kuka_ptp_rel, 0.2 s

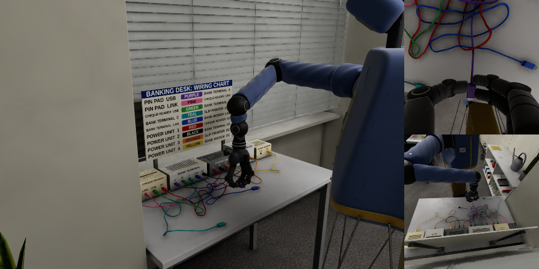R joints 94 40 -109 127 -71 -5 -74, 564 -135 87, -3 7 -100, -36 -93 -6, 8, tips 0 -17 158, 15 10 159, -15 16 160. Torso joints 736. Camera 118 1081 721, 44 -85 -29, -89 -45 -2

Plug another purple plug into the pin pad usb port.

PTP_REL {A1 2.43, A2 -2.16, A3 0.49, A4 -1.39, A5 0.13, A6 2.36, A7 15.83}
GRIP(0.0)
SET_torso({t1 2.7})
